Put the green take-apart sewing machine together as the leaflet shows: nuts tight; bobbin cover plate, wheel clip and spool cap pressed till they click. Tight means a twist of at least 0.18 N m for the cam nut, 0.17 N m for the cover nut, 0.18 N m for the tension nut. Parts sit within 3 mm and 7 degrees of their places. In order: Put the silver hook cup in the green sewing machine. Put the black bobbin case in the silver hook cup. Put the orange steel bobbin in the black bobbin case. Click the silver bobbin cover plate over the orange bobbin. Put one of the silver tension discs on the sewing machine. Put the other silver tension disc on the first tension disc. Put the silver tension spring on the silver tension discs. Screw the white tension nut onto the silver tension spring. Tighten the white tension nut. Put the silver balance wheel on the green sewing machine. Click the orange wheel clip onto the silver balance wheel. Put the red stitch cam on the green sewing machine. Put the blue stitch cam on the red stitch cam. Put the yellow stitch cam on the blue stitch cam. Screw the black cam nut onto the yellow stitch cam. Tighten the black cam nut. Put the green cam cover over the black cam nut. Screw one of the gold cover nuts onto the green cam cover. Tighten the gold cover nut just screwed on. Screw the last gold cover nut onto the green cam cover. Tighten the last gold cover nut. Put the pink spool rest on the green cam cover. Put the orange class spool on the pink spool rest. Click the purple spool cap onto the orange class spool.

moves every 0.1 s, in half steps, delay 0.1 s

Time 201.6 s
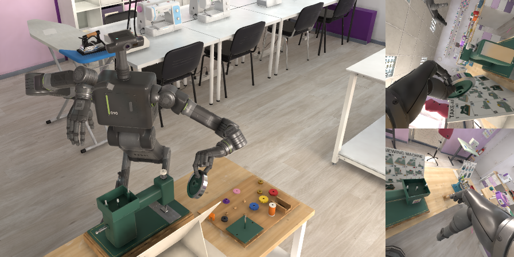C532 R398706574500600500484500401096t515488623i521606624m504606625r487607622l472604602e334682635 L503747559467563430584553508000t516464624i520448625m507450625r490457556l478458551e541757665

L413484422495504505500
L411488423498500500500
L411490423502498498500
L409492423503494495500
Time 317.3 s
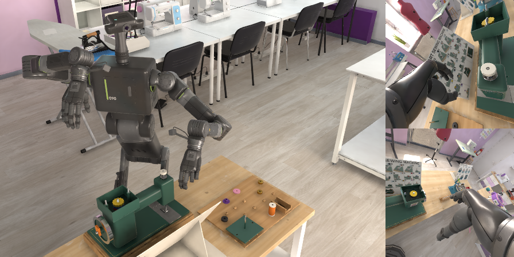C532 R396687573500600500483500401096t515488623i521606624m504606625r487607622l472604602e335663637 L494758563493600494523507597039t515480624i524426625m506426625r490460566l479461560e530747651

L581572528e519514568
L577574527503498495500
L575580525503496495500
L572582521503496495500
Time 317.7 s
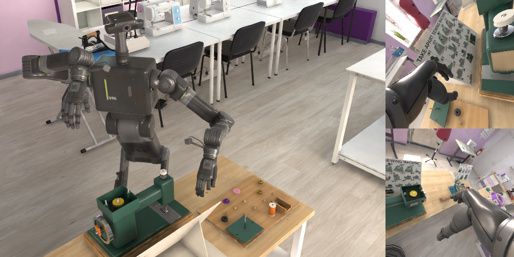C532 R396687573500600500483500401096t515488623i521606624m504606625r487607622l472604602e335663637 L510773568495600496522506597039t515480624i524426625m506426625r490460566l479461560e534749665

L570586520503496495500
L567586516503496493500
L561586513503496493500
L554584510503496495500
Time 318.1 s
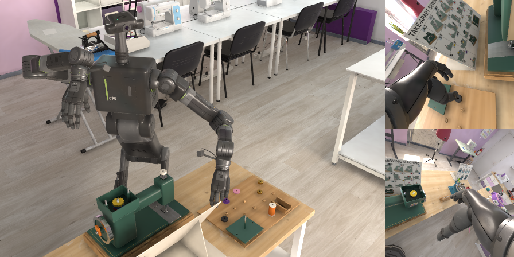C532 R396687573500600500483500401096t515488623i521606624m504606625r487607622l472604602e335663637 L525790571497600498519503598039t515480624i524426625m506426625r490460566l479461560e534752672

L544578507503498495500
L533568505
L519554503502498498500
L509540503
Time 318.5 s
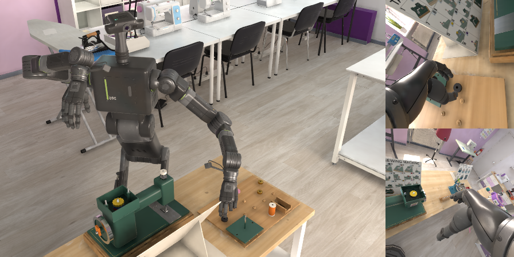C532 R396687573500600500483500401096t515488623i521606624m504606625r487607622l472604602e335663637 L533806572499600500518500598039t515480624i524426625m506426625r490460566l479461560e532755673

L502518502
hold
L498496500
hold
hold
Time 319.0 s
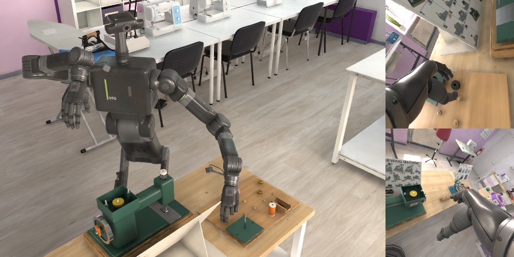C532 R396687573500600500483500401096t515488623i521606624m504606625r487607622l472604602e335663637 L534810572500600500517500598039t515480624i524426625m506426625r490460566l479461560e531756672

hold
hold
hold
L496496501
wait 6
L500504502
